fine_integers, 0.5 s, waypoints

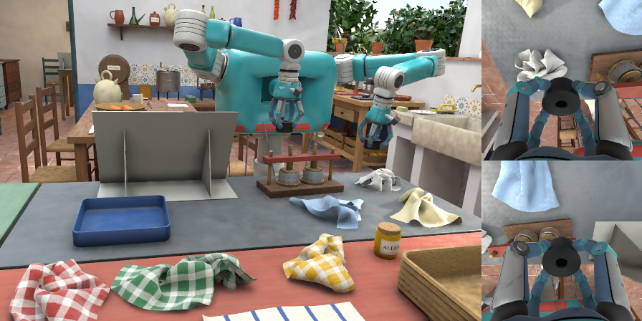R 358 -111 236, -1 0 -100, -76 -65 1, 46, tips 0 -30 122, 30 0 122, 0 30 123, -30 0 123. L 361 216 169, -17 -1 -98, 64 -76 -11, 47, tips 0 29 123, 30 0 123, 0 -31 123, -31 0 123. Base. Camera 1489 -644 452, -91 32 -26, 32 95 4
35826,-11058,23583,28467,-13153,-55,4648,0,-3025,12242,2970,0,12248,0,2964,12275,-3029,0,12286,36137,21565,16904,-28895,-10641,2601,4661,0,2853,12261,2979,0,12255,0,-3148,12257,-3054,0,12282,0,0,0

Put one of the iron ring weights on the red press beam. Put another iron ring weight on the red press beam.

31923,-6362,24383,28482,-13134,-39,3190,0,-360,10916,-627,-100,10248,0,-690,10165,673,-100,10188,37151,22067,19904,-28940,-10659,2483,3201,0,262,10929,-621,-200,10155,0,556,10187,646,-200,10182,27,0,0
